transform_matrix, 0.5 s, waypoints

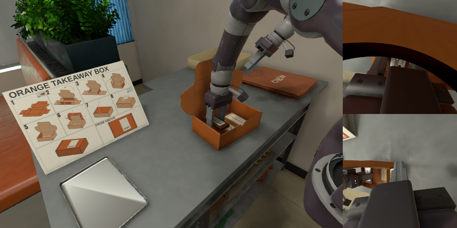R 566 -276 203, 43 44 -79, 20 -90 -39, 0. L 490 -11 71, 0 7 -100, 0 -100 -7, 49. Base. Camera 90 427 498, 71 -43 -56, -55 -83 -7
right matrix: 0.883 0.198 0.426 0.566 -0.010 -0.898 0.439 -0.276 0.469 -0.392 -0.791 0.203; gripper: 0.000
left matrix: 1.000 0.000 -0.001 0.490 0.000 -0.998 0.069 -0.011 -0.001 -0.069 -0.998 0.071; gripper: 0.049
base: 0.000 0.000 0.000

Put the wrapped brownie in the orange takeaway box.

right matrix: 0.883 0.199 0.425 0.566 -0.009 -0.898 0.440 -0.276 0.469 -0.392 -0.791 0.203
left matrix: 1.000 -0.001 0.004 0.489 -0.001 -0.998 0.065 -0.008 0.004 -0.065 -0.998 0.018; gripper: 0.044
